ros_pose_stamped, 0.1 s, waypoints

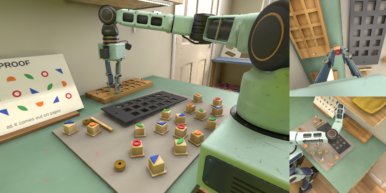R 583 -47 80, -1 1 -100, -99 -16 1, 25. Base. Camera 20 372 301, 63 -69 -36, -74 -68 0
pose: {position: {x: 0.5827, y: -0.0475, z: 0.0804}, orientation: {x: 0.762, y: -0.647, z: -0.009, w: 0.001}}
gripper: {position: 0.0247}
base: {forward: 0.0000, left: 0.0000, turn_left: 0.000}

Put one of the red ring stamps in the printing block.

pose: {position: {x: 0.6383, y: -0.0712, z: 0.0754}, orientation: {x: 0.731, y: -0.682, z: -0.001, w: -0.003}}
gripper: {position: 0.0136}
base: {forward: -0.0005, left: 0.0002, turn_left: 0.000}
